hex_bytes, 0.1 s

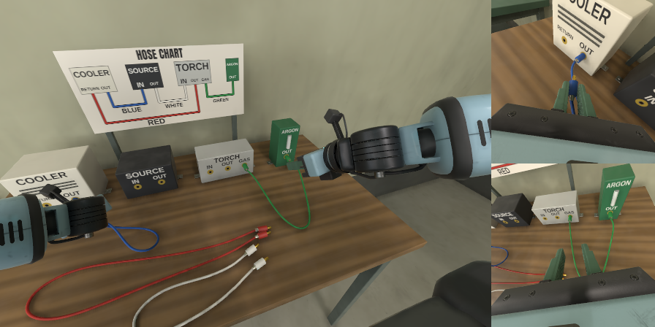R 137 316 420, -39 64 67, 86 1 50, 32. L -470 459 366, -66 58 47, 58 0 81, 17. Base. Head -19 37. Camera 1394, 0 60 80, 100 0 0

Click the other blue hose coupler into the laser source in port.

800800800800800800B477DB8A77BF73D7F689BFEE800800800800800
